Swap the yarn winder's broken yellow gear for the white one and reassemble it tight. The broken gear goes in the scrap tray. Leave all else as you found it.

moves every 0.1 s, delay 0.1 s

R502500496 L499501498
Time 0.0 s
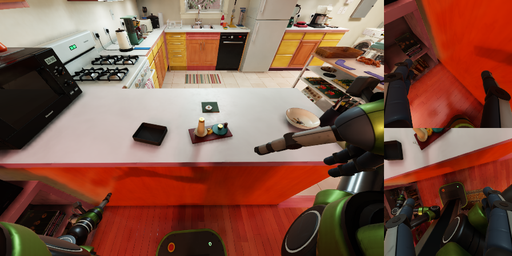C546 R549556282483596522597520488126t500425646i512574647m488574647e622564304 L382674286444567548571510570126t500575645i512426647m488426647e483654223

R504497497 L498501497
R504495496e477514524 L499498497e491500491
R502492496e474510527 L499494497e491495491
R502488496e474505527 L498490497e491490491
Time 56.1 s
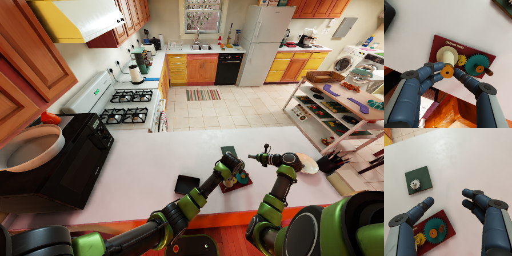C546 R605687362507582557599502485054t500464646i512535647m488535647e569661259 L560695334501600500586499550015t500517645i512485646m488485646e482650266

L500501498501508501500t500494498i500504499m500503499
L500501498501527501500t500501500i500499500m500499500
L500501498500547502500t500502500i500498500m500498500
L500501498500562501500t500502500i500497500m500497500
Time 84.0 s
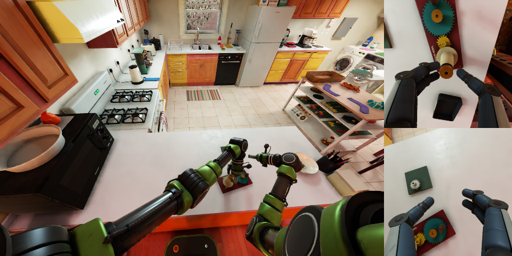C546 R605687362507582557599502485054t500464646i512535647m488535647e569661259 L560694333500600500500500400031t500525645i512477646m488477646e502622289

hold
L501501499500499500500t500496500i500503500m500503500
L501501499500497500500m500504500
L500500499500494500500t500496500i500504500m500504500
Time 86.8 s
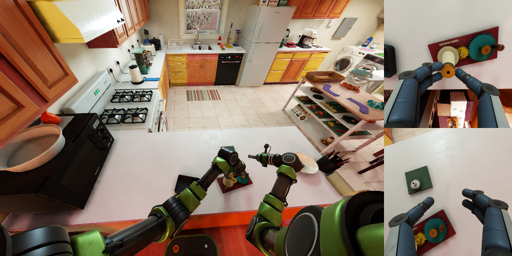C546 R605687362507582557599502485054t500464646i512535647m488535647e569661259 L560695334499600501597501476024t500522644i512480646m488481646e486644275

L501500499499568500500t500501501i500498501m500497501
L501500498499568500500t500501501i500498501m500497501
L501500498499568500500t500501501
L501499497499565500500i500499500m500498500
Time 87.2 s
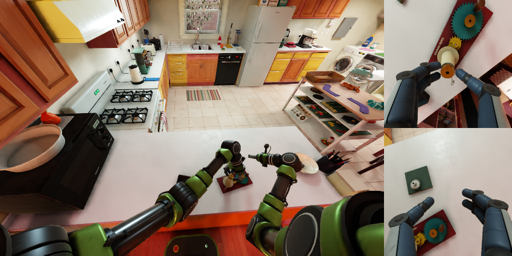C546 R605687362507582557599502485054t500464646i512535647m488535647e569661259 L560695334500600501548501412029t500524645i512478646m488478646e495631285

L500499497499545500500t500501500i500499500
L500499496499523500500
hold
hold
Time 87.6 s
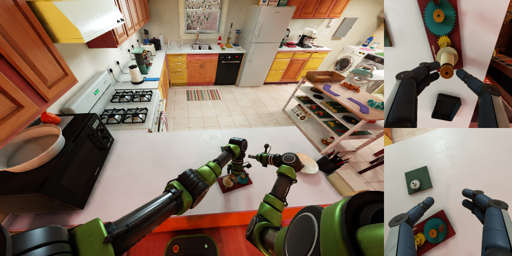C546 R605687362507582557599502485054t500464646i512535647m488535647e569661259 L559694333500600500500500400031t500525645i512477647m488477646e501622289

hold
hold
hold
hold
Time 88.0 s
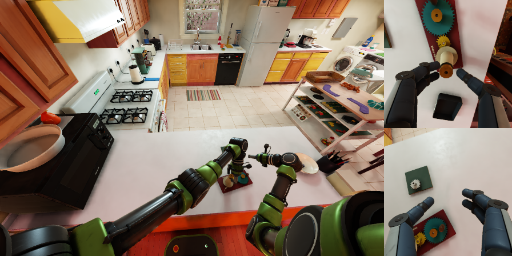C546 R605687362507582557599502485054t500464646i512535647m488535647e569661259 L560694333500600500500500400031t500525645i512477647m488476646e502622289

L501500500t500496500i500505500m500505500
L501500501501498501500
L501500501501495501500t500496500i500505500
L500501499501488500500t500496500i500505500m500505500
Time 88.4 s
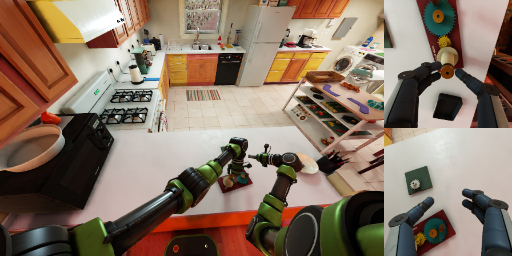C546 R605687362507582557599502485054t500464646i512535647m488535647e569661259 L560694334499600500502500400023t500521645i512481647m488481646e502621289

L501501499501471500500t500496500
L500501499501452500500t500498499i500501499m500501499
L500501499500440500500t500493497i500504498m500504498
L501501498500435499500t500488495i500508497m500508497
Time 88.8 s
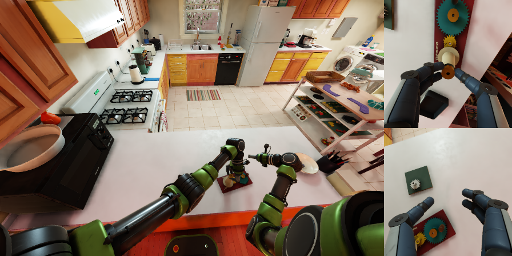C546 R605687362507582557599502485054t500464646i512535647m488535647e569661259 L560694334499600501548502412019t500520645i512485646m488484646e494632285

L501500499500434499500t500484493i500510496m500510496
L501500499500433499500t500486494
L501499499500434499500t500485494i500510496m500510496
L501499499501434499500m500510497
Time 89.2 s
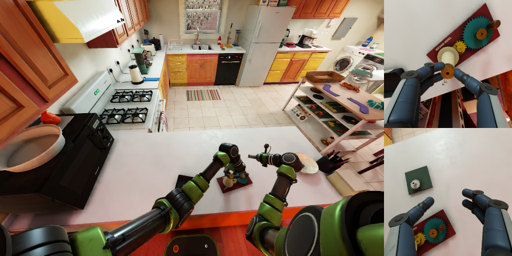C546 R605687362507582557599502485054t500464646i512535647m488535647e569661259 L560694334499600500596501473015t500518644i512486645m488485645e486644275

L501499499501434499500t500486495
L501500499501437499500
L502500499501456499500
hold
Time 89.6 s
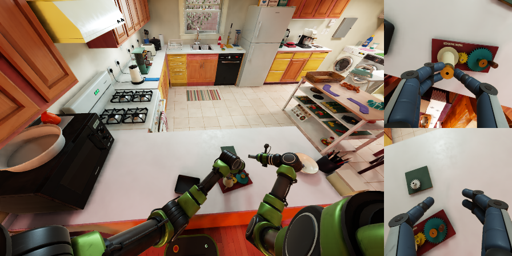C546 R605687362507582557599502485054t500464646i512535647m488535647e569661259 L560694335500600500590500544015t500517644i512485645m488485646e483649267

L502500499500493500500
hold
hold
hold
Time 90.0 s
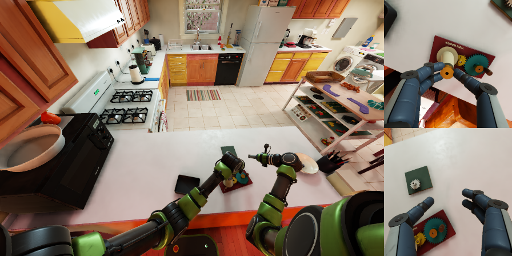C546 R605687362507582557599502485054t500464646i512535647m488535647e569661259 L560694335500600500587500550015t500517644i512485645m488485646e483649267

hold
L501500499
L501499499
L501498499
hold
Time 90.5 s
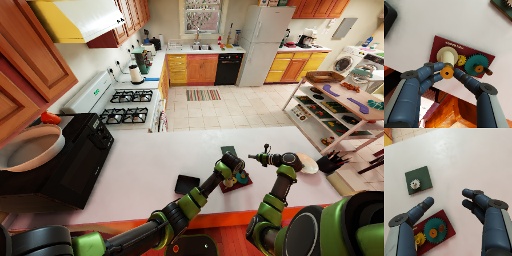C546 R605687362507582557599502485054t500464646i512535647m488535647e569661259 L560693335500600500587500550015t500517644i512485645m488485646e483649267

hold
Lt500488496i500512496m500512496
hold
hold
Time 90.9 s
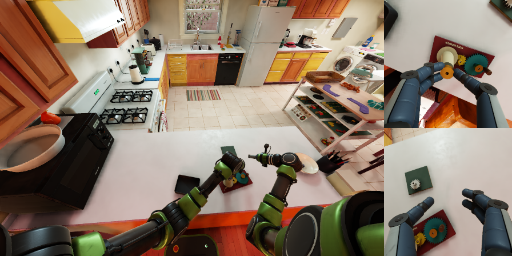C546 R605687362507582557599502485054t500464646i512535647m488535647e569661259 L560693335500600500587500550015t500517644i512485645m488485646e483649267

Rt500501500i500499500m500499500 L500495498501502500500i500510497m500510496
L498489496503505500500t500488496i500509497m500509496
L493485494506510500500t500489496
L486486490508515499500m500508497
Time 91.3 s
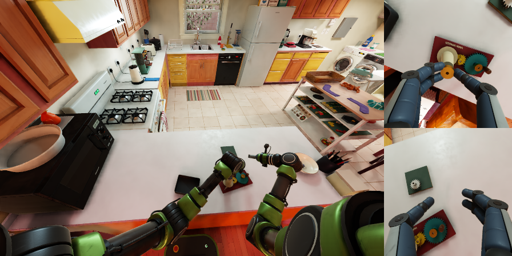C546 R605687362507582557599502485053t500465646i512534647m488534647e569661259 L559690334500600502588499547015t500518644i512485646m488485646e482650266

L475490485509518499500t500490497i500509497
L465495481509519499500
L459499478509519499500i500508497
R500501497 L457500477510520499500
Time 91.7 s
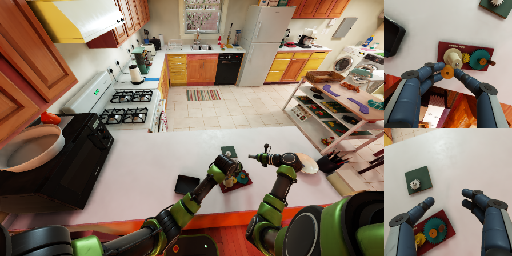C546 R605687362507582557599502485052t500465646i512534647m488534647e569661259 L550687330504599513596493527015t500518645i512486646m488485646e471657258

R493500491500499500500 L457500476510520499500
R485498482500498500500 L457500477510520499500
R473497472500496500500 L458500477510520499500
R465495464500495500500 L457500477509520499500
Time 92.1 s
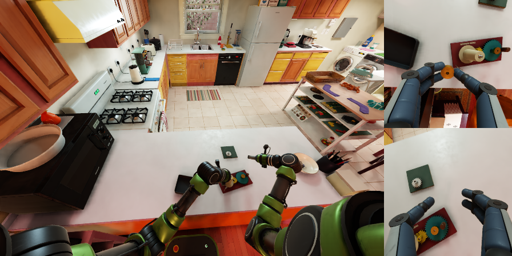C546 R601687359506582557599502487052t500465646i512534647m488534647e566662254 L535686322510597524599489502015t500518645i512486646m488485646e456662245

R459494458500494499500 L457500477509520499500
R456493455500493499500 L457500477510519499500
R456494454500493500500 L457501477510519499500
R456494454500493500500 L457501477510519499500
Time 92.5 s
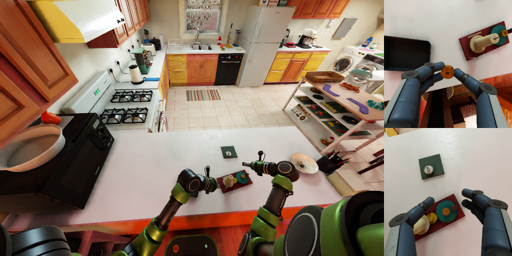C546 R587684345503582557600501494052t500465646i512534647m488534647e555663241 L519686315518593532597489477015t500518645i512486646m488485646e444663232

R456494454500493500500 L457501477510520499500
R456495455500493500500 L458500478510520499500
R459500461500494500500 L458500478510520499500
R464507469500495500500 L458500478510520499500
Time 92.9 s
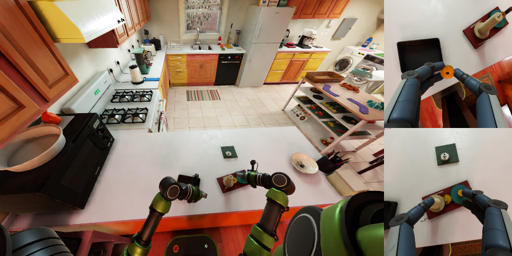C546 R571682330499582558600500502052t500465646i512534647m488534647e545661225 L504686308529588537588491453015t500518645i512486646m488485646e438661217

R475519485 L460500479509519499500
R485529499500497500500 L464500480508517499500
R494532508 L471501484507514500500
R499529511 L479501488505510500500
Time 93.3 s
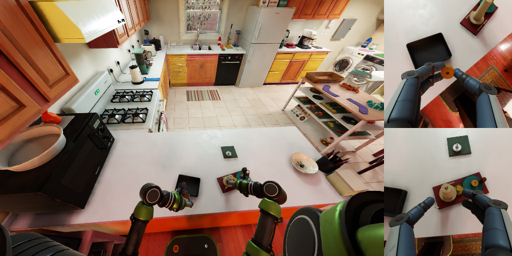C546 R562688326497582558600500506052t500465646i512534647m488534647e544659218 L490685301539583539575496434015t500518645i512486646m488485646e441658206

R501519507 L488501493503506500500
hold
hold
L502501499500500501500
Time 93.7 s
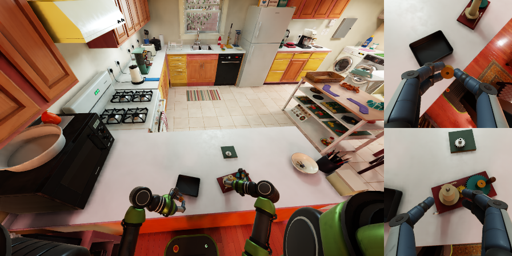C546 R561694328496582557600500507052t500465646i512534647m488534647e544659218 L485685298543581539570498428015t500518645i512486646m488485646e443657203

R502501499 L502501499
hold
hold
hold
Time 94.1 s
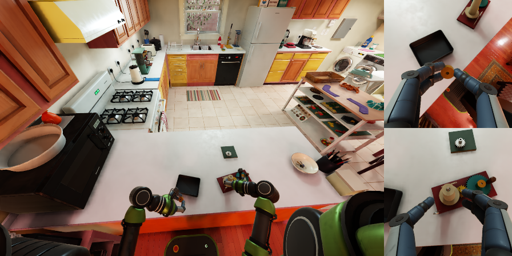C546 R561694328496582557600500507052t500465646i512534647m488534647e544659219 L485685299542582539570498428015t500518645i512486646m488485646e443657203

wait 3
R503501498
R504501499
hold
R504501499
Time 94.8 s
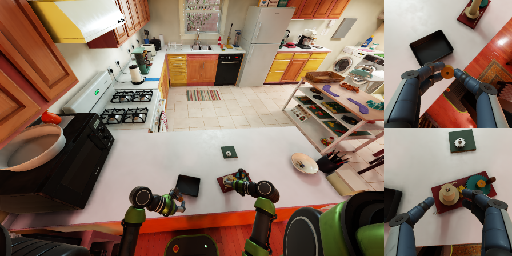C546 R561694328496582557600500507052t500465646i512534647m488534647e544659219 L485685299542582539570498428015t500518645i512486646m488485646e443657203

hold
hold
hold
R501508502
R500515506
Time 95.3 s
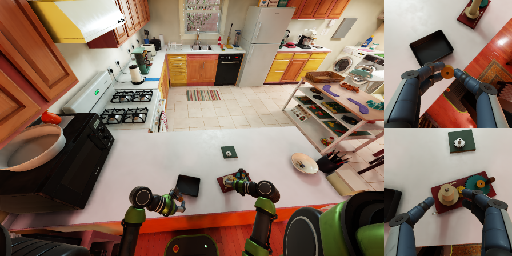C546 R561694328496582557600500507052t500465646i512534647m488534647e544659219 L485685299542582539570498428015t500518645i512486646m488485646e443657203

R499520510499501501500
R500520511
R500518510
R501515508
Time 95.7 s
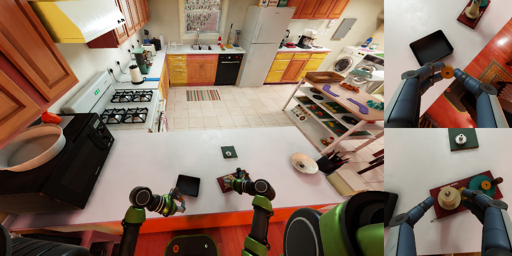C546 R561701332496582557600501506052t500465646i512534647m488534647e547660221 L485685299542582539570498428015t500518645i512486646m488485646e443657203

R501510504
hold
hold
hold
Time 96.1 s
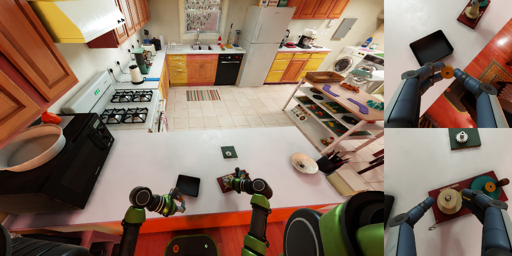C546 R560703333496582557600501506052t500465646i512534647m488534647e547660222 L485685299542582539570498428015t500518645i512486646m488485646e443657203

hold
Lt500491497
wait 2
R502501499t500505500i500495500m500495500
hold
Rt500505500i500495500m500495500
Rt500505500i500495500m500495500
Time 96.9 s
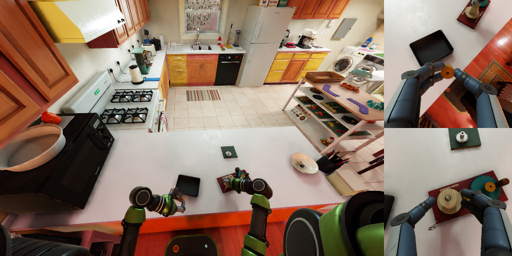C546 R560703333496582557600501506045t500469646i512531647m488531647e547660222 L485685299542582539570498428015t500518645i512486646m488485646e443657203

Rt500505500i500495500m500495500
Rt500505500i500495500m500495500
Rt500505500i500495500m500495500
Rt500505500i500495500m500495500
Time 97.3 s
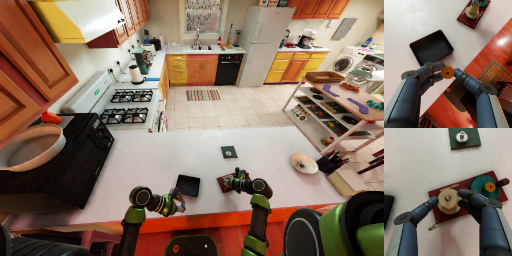C546 R560703333496582557600501506033t500475646i512525647m488525647e547660222 L485685299542582539570498428015t500518645i512486646m488485646e443657203

Rt500505500i500494500m500494500
Rt500505500i500495500m500494500
Rt500501500i500499500m500499500
Rt500506497i500496498m500496498
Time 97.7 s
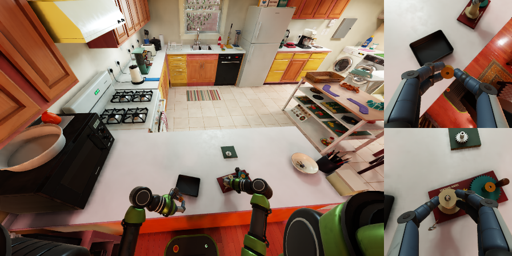C546 R560703334496582557600501506026t500478646i512521647m488521647e547660222 L485685299542582539570498428015t500518645i512486646m488485646e443657203

Rt500511496i500492497m500492497
Rt500514494i500490496m500489496
R502497499i500490497
R502491498501499500500t500513496
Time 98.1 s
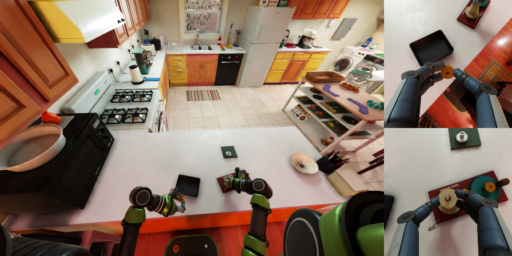C546 R560703333496582557600501506024t500480645i512520646m488521647e547660222 L485685298542582539570498428015t500518645i512486646m488485646e443657203

R502481498t500512496
R502472498
R502461499
R502452499
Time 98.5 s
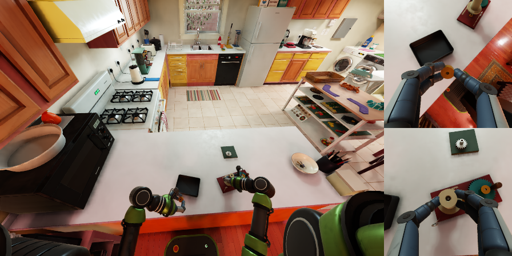C546 R560694333496582557600500507024t500480645i512520646m488521647e548661223 L485685298542582539570498428015t500518645i512486646m488485646e443657203

R502446499
R501445499
R490454500
R471471503
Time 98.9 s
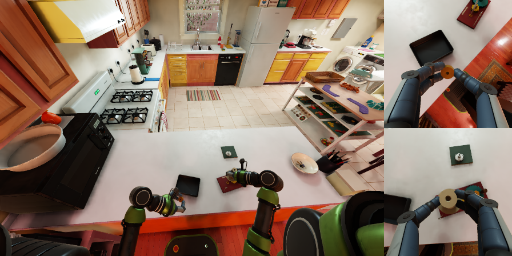C546 R559675334496582557600500507024t500480645i512520646m488521647e550662227 L485685299542582539570498428015t500518645i512486646m488485646e443657203

R453489505
R443501506
R445510505
R452520504
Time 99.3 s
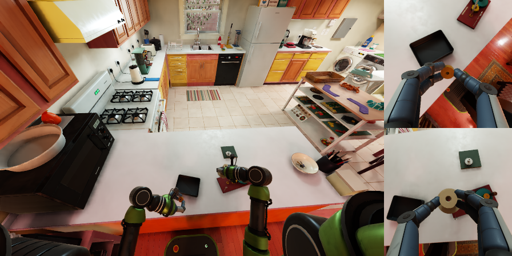C546 R542673336496582557600500507024t500480645i512520646m488521647e554661224 L485685298542582539570498428015t500518645i512486646m488485646e443657203

R465533504
R478546502
R489555501
R496559499 Li500509496
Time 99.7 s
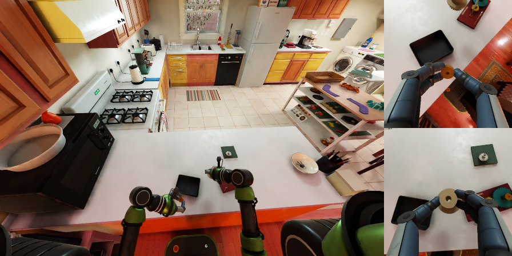C546 R531687337496582557600500507024t500480645i512520646m488521647e558661220 L485685298542582539570498428015t500518645i512486646m488485646e443657203

R500554499
R502544498
R502532498
R502523498
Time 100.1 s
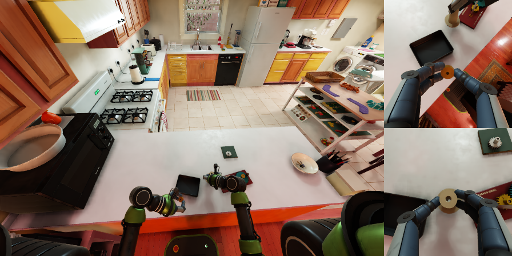C546 R531703337496582557600500507024t500480645i512520646m488521647e558660218 L485685299542582539570498428015t500518645i512486645m488485646e443657203

R502516499
hold
hold
hold
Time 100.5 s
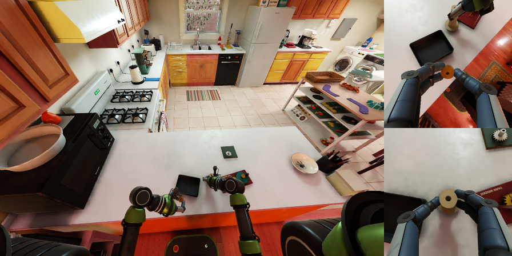C546 R531707337496582557600500507024t500480645i512520646m488521647e558660218 L485685299542582539570498428015t500518645i512486645m488485646e443657203

Rt500509498i500492498m500492498
R502500498t500503499i500497499m500497499
Rt500499500i500501500m500501500
R502498497t500498500i500502500m500502500
R502489495t500497500i500503500m500503500
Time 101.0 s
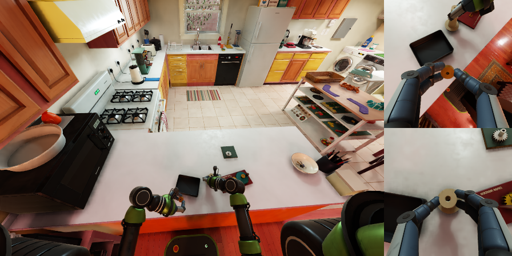C546 R531707337496582557600500507027t500478645i512521647m488522647e558660218 L485685299542582539570498428015t500518645i512486645m488485646e443657203

R503476493t500496500i500504500m500504500
R503462490500501500500t500495500i500506500m500505500
R505455488499502500500t500496500
R511462490497506502500
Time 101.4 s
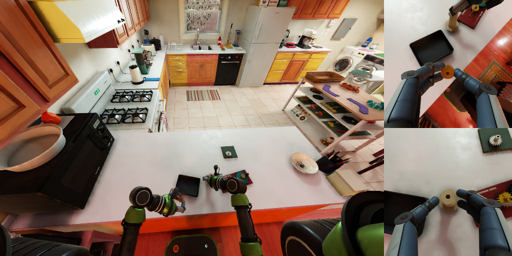C546 R531697335496582557600500506036t500473645i512526647m488527647e558659216 L485685299542582539570498428015t500518645i512486645m488485646e443657203

R517475495494511503500
R523490500491516505500t500499500
R526497503490519505500
R528501504490520506500
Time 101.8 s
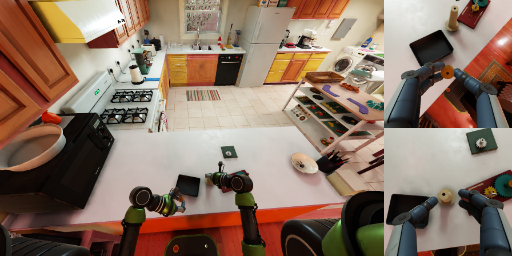C546 R536689334500586551600504492040t500471645i512528647m488528647e557660218 L485685299542582539570498428015t500518645i512486645m488485646e443657203

R528501503490521506500
R528501503490521506500
R527501503489520505500
R527502503489520505500
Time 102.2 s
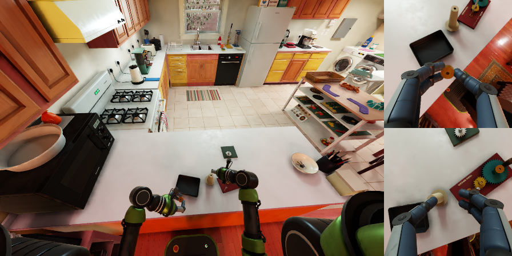C546 R545689335505592539594509467040t500471645i512528647m488528647e555661222 L485685299542582539570498428015t500518645i512486645m488485646e443657203

R528502504489520505500
R528502503490521506500
R528502503490520506500
R528501503490520506500
